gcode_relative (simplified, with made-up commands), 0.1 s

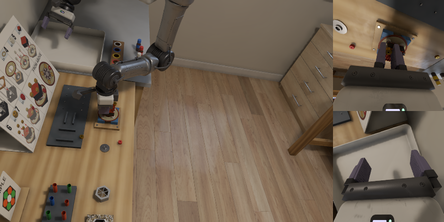R 145 -258 927, 72 12 -68, 33 -92 19, 94. L 344 172 878, -1 0 -100, -75 -66 0, 15. Base. Camera 930 567 1657, -68 -18 -71, -47 85 23

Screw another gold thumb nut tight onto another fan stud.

T2 G91 G1 X0.9 Y-0.2 Z0.0 A-0.2 B0.1 C-12.1 S11.6
